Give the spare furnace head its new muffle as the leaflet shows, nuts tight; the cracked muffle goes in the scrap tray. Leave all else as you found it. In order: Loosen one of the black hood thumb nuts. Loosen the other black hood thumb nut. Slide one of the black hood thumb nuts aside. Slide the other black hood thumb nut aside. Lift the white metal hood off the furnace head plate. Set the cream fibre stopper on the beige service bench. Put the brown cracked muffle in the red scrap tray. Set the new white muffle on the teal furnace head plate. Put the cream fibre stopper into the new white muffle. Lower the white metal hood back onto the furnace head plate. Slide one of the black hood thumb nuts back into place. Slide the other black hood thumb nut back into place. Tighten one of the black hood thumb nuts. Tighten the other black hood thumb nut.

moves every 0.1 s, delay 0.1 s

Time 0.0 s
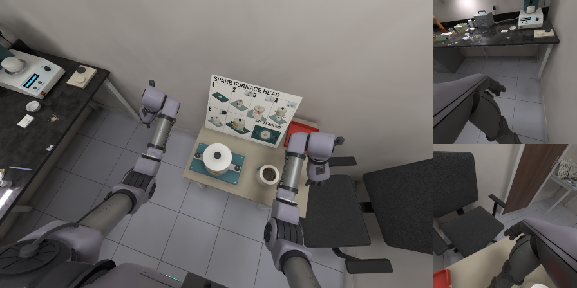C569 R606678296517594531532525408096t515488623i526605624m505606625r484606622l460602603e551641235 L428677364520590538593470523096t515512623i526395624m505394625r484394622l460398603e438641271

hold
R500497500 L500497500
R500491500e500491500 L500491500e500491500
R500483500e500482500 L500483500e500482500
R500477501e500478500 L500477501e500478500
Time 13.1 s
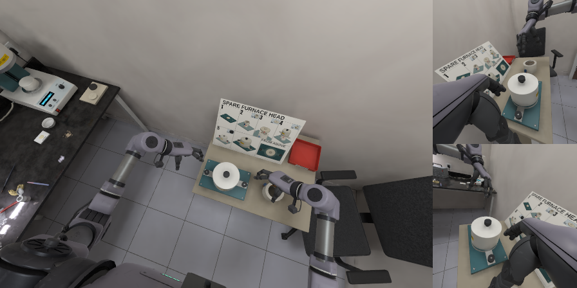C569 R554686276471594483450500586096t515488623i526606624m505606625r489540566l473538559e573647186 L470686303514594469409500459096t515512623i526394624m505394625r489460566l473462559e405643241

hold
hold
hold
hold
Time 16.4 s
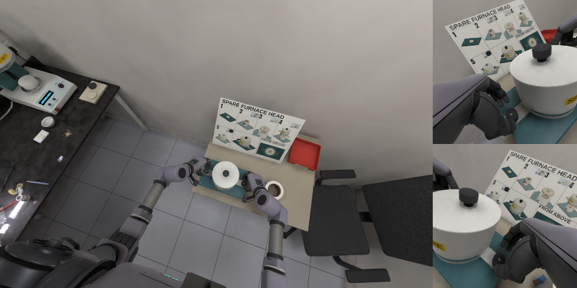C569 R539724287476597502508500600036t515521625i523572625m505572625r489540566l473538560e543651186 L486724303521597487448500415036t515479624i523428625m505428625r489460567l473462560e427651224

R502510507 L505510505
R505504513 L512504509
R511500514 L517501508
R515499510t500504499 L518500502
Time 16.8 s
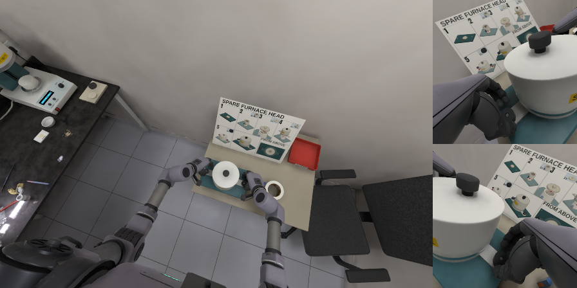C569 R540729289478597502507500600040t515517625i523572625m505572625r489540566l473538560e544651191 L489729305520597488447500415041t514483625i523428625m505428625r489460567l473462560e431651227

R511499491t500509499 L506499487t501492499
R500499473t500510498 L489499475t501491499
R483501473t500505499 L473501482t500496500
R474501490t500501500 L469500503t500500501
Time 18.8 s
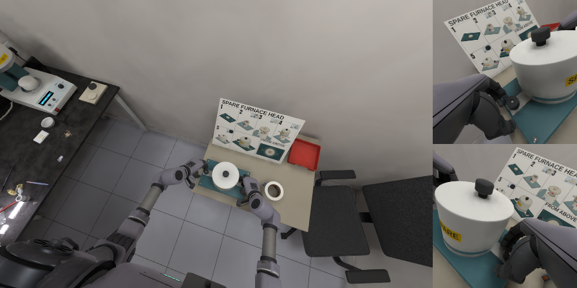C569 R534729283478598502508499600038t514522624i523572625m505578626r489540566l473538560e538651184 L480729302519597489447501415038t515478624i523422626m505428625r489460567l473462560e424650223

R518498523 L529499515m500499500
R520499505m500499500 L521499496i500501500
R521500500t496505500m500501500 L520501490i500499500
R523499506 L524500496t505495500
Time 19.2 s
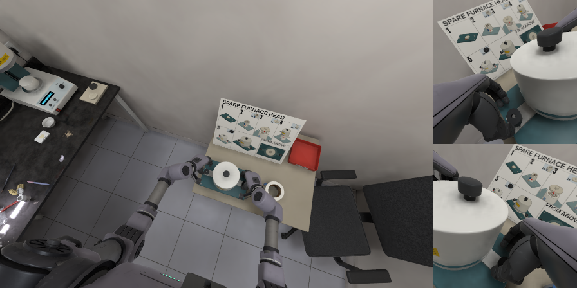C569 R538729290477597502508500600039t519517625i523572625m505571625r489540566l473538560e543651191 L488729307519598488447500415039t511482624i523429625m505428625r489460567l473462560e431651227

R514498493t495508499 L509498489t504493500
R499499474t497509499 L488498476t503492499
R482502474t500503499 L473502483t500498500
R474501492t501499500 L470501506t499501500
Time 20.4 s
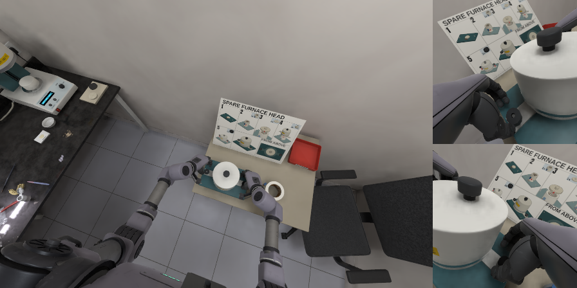C569 R537729290477597502508500600040t518517625i523572625m505572625r489540566l473538560e543652191 L487729308519598489447500415039t512483625i523430625m505428625r489460567l473462560e431651227

R514498493t496508499 L509498489t504493500i500499500
R499498474t498510499 L488498476t503492499
R482502474t500503500 L473502483t501497500
R474501492t501499500 L471501505t499501500
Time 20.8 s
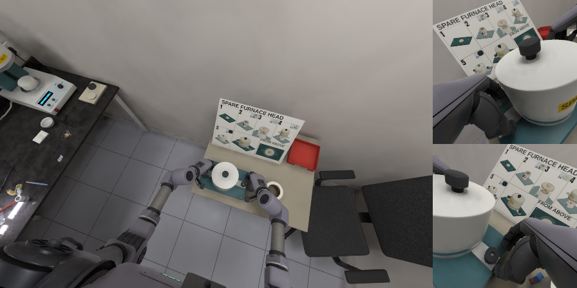C569 R543729286478597502507500600035t514523624i523572625m505573625r489540566l473538560e545651187 L491729300519597489447500415035t516478625i523428625m505428625r489460567l473462560e432651221

R472501499 L471500512
R477501495i499494500m500499500 L475501502i500501500m500505499
R492502509i500498500 L498502510i500505500m500501500
R507501526i500500501m500493499 L521501522i499508499
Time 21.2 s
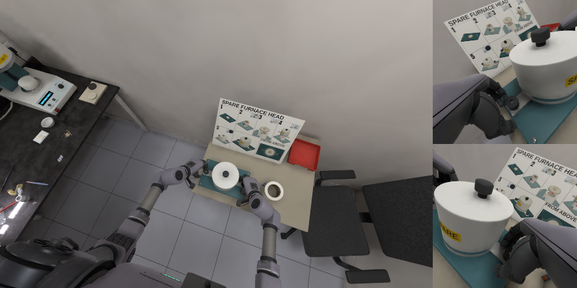C569 R535728284478598502508499600038t515522624i523573625m505577626r489540566l473538560e538651184 L481728302519597489447501415039t515478624i523422626m505427626r489460567l473462560e424650223

R519498522i500501500 L529499515
R521499505m500499500 L522499496i500501500
R521500501m500501500 L520501490
R522499507t495505500 L524500497t505495500
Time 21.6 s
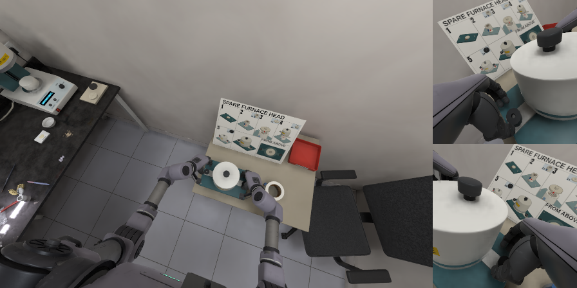C569 R538729290477597502508500600039t519517625i523572625m505571625r489540566l473538560e543651191 L488729306519598488447500415039t511483625i523429625m505428626r489460567l473462560e431651227

R513498493t495507500 L508498490t504493500i500499500
R501499474t497509499 L490498474t503492499
R495502472t500503500 L486502474t500497500
Rt501500500 L495501490t499501500
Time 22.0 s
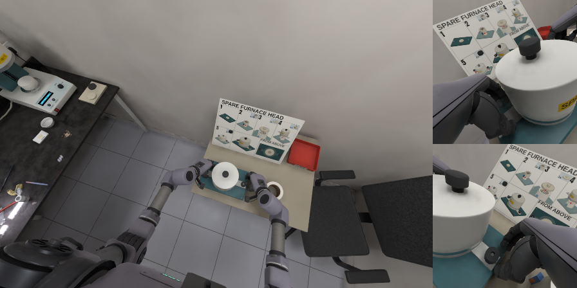C569 R544729286478597502507500600035t513522625i523572625m505572625r489540566l473538560e546651187 L491729300519598489447500415035t516477625i523428625m505428626r489460567l473462560e432651221

Rt502498500i499494499 Lm500503499
Ri499494499 Lm500502499
R497501498i499494499 L497500501
R486501501 L486500509
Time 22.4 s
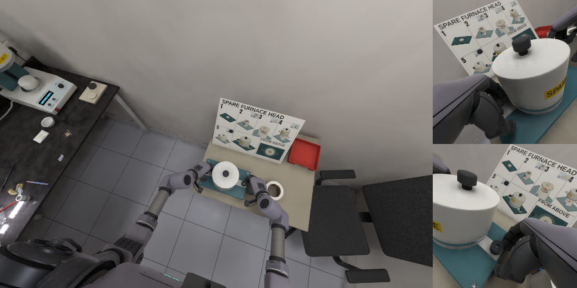C569 R543729283478598502507500600038t515522624i523576626m505572625r489540566l473538560e545651185 L490729298519597489447501415036t515478625i523428625m505426626r489460567l473462560e431651219

R474501502i499492499 L475500515m500503499
R470501497 L469500510
R478501494i499492499 L475501501
R493501509i500501500m500495499 L499502510i499506499m500501500
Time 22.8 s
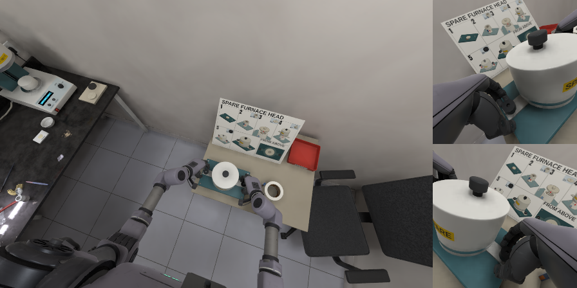C569 R536729284478598502508499600037t515521624i523570625m505577626r489540566l473538560e539651185 L482728302519597489447501415038t515478625i523422626m505428625r489460567l473462560e426650223

R507501527i500503501m500493499 L522501522i499508499m500499500
R519498523i500504501 L529499515i499506499
R521498505m500499500 L521499496i500501500
R521500500m500501500 L520501490i500499500
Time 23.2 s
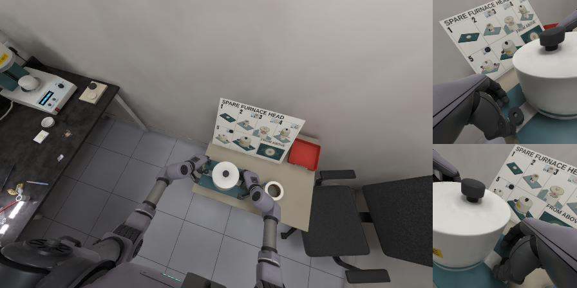C569 R536729290478597502507500600037t516519624i523571625m505572625r489540566l473538560e541651191 L486729308519597489447501415037t514481625i523428625m505429625r489460567l473462560e430651228

R523499506t495505500 L524500496t505495499
R513498493t495508499 L508498489t505493499
R499498474t497510499 L488498476t503491499
R482502474t500503500 L473502483t500497500
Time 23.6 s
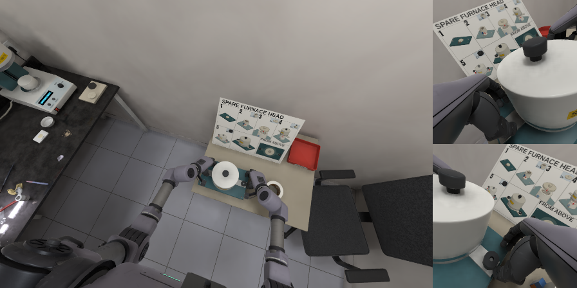C569 R544728290478598502507499600037t514520625i523572626m505572625r489540566l473538560e546652190 L493728304519597489447501415037t516480624i523428625m505428625r489460567l473462560e434651225

R474501492t501499500 L471501505t499501500
R472501499 L470500511t498502500
R477501495t501498500i499494499 L475501502m500504499
R492502508i500499499 L499502509m500501500
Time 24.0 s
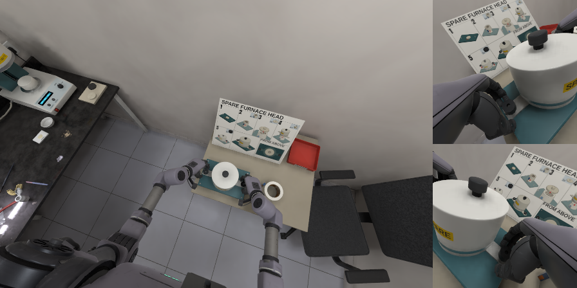C569 R536728284478598503508499600037t514522624i523573626m505576626r489540566l473538560e539651184 L482728302519597489447501415038t516478624i523423626m505427625r489460567l473462560e425650222

R507501526m500494499 L522501522i499508499
R519498523i500501500 L530499515
R521499506m500499500 L521499497i500501500
R521500501t496505499 L519501490t504495500i500499500
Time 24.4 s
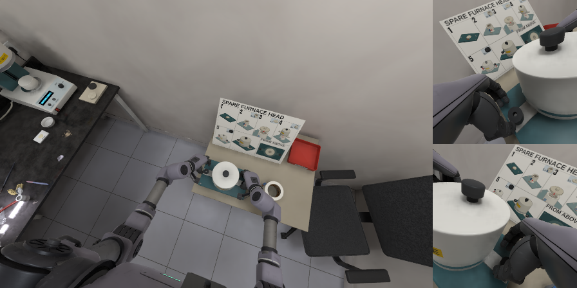C568 R537729291477597502507500600040t518517625i523572625m505572625r489540566l473538560e541652191 L487729308519598489447501415040t512483624i523429625m505428625r489460567l473462560e430651228

R523499506t495506499m500501500 L524500496
R513498493t495509499 L509498489t504493500
R498499473t498508499 L488498476t502493500
R482503472t500502500 L472502482
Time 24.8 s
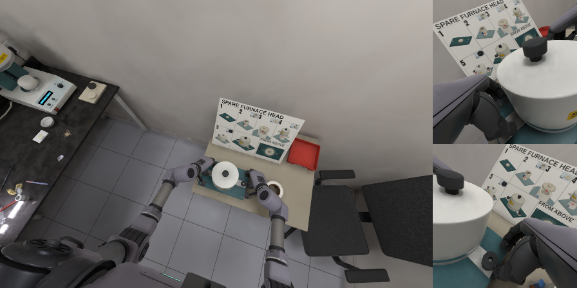C568 R544728290478598502507499600036t514521624i523572625m505572625r489540566l473538560e546652190 L494728304520597489447501415037t516480624i523428625m505428625r489460567l473462560e434651224

R474501492t501498500 L471501506t499500500
R473501499 L470500512t499502500
R478501495i500495500 L475501502i500502500m500505499
R494502509t501499500i500499500m500495499 L500502508i499506500m500501500
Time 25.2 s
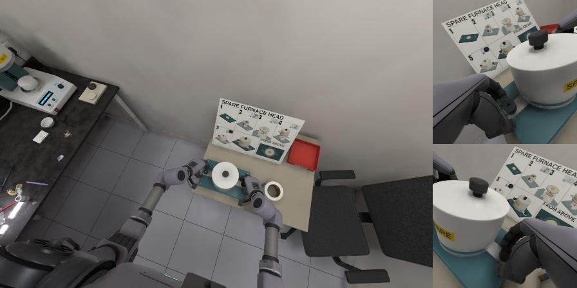C568 R536728284478597503508499600038t514522624i523573625m505577626r489540566l473538560e539651184 L482728303519597489447501415037t516477624i523423625m505427625r489460567l473462560e425650222

R509501527m500494499 L523501522i499507500
R519498523 L529499516i499506500m500499500
R520499505m500499500 L521499497i500501500
R520500500t497505500m500501500 L520501490i500499500
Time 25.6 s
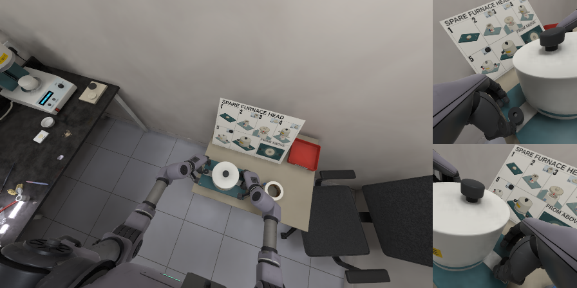C568 R537729291477597502507500600040t518517624i523572625m505571625r489540566l473538560e541652191 L487728308519598489447501415040t513483625i523429626m505428625r489460567l473462560e430651228

R521499507t497506500 L524500496t505494500
R512498493t498508500 L508498490
R497499473t500507499 L487499475t501493499i500499500
R482503473t501502500 L473502483t500497499
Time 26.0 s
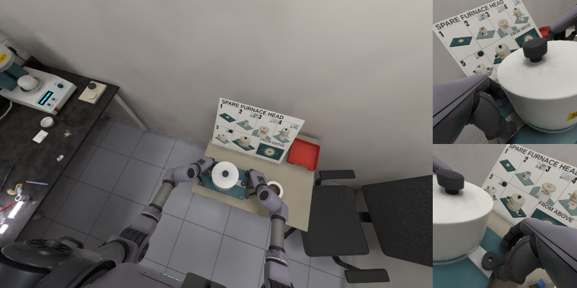C568 R544728290478598502507499600036t514521625i523572625m505572625r489540566l473538560e546652190 L493728304519597489447501415036t516479625i523428626m505428625r489460567l473462560e434651224

R474501492t501499500 L471501506t499501500
R472501499t501498500 L470500512m500506499
R478501495i500495500 L476501501m500504499
R495502509t500499500i500499500m500496499 L500502509i499506499m500501500
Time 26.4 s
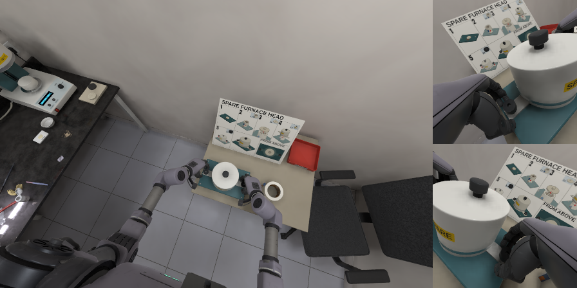C568 R535728284478597502507499600037t515522624i523573625m505576626r489540566l473538560e539651184 L482728303519597489447501415038t515478624i523422626m505427625r489460567l473462560e425650222

R509501527m500495499 L523501522i499508499
R519498524 L529499516i499506499
R519499503500500501500m500500501 L519499496500501500500i500501500
R512500488500504503500m500501500 L505500485498506498500i500499500
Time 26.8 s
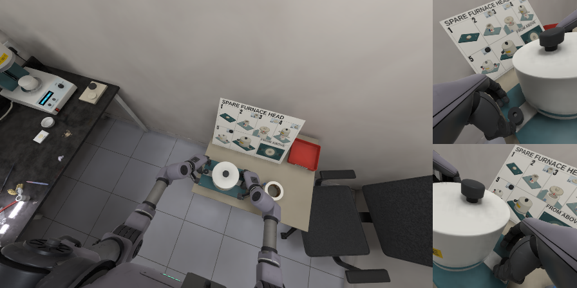C568 R537729291477597502507500600039t518517625i523572625m505572625r489540566l473538560e541652191 L487728308519598489447501415040t512483625i523429625m505428625r489460567l473462560e430651228

R506498489501508505500t496506499 L499500489497511496500t505495499
R498498494501507506500 L493499498497513496500
R497500497501504504500t500501500 L495499500497512497500t501499500
R501500500500502502500t501499500 L501498501498509497500t499501500
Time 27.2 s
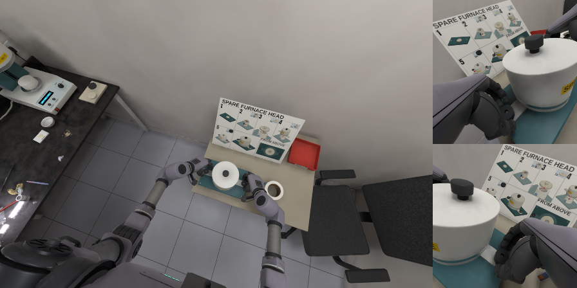C569 R539728287471596504516500599035t514522624i523572625m505572625r489540566l473538560e543651187 L487728304521596482436500423035t516478624i523428625m505428625r489460567l473462560e429651229

L501499501499507498500
L499500500
hold
R500500499
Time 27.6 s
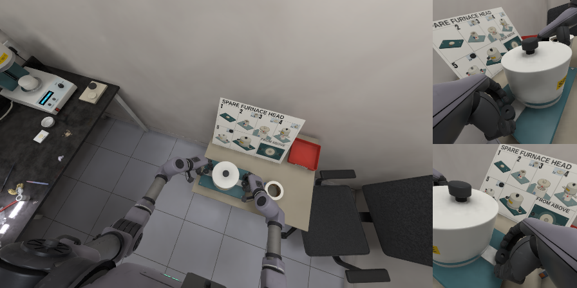C569 R539728287470595505517500598036t515521624i523572625m505573625r489540566l473538560e543651187 L487728304521595479428501431036t515479624i523428625m505428625r489460567l473462560e428651233

hold
Rt500501500i500498500m500499500 Lt500499500i500501500m500502500
Rt500504500i500495500m500496500 Lt500496500i500504500m500505500
hold
